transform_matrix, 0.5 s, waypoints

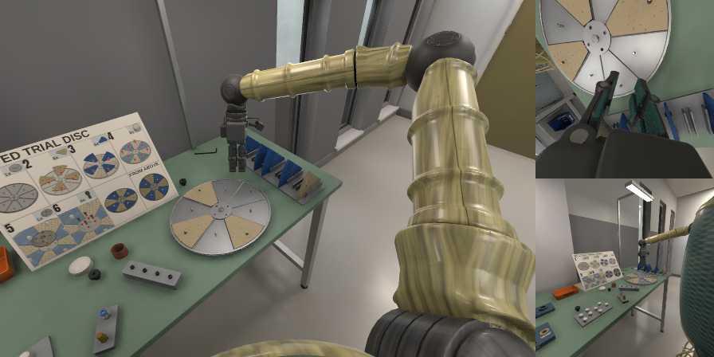R 724 -293 119, -18 14 -97, 83 -51 -23, 30. Base. Head -31 41. Camera 123 -45 612, 65 -39 -65, -52 -86 0
matrix: 0.524 0.832 -0.182 0.724 0.851 -0.505 0.144 -0.293 0.027 -0.230 -0.973 0.119; gripper: 0.030
base: 0.000 0.000 0.000
head: -0.543 0.712

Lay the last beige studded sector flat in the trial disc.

matrix: -0.027 0.998 -0.063 0.619 1.000 0.027 0.013 -0.428 0.015 -0.063 -0.998 0.154
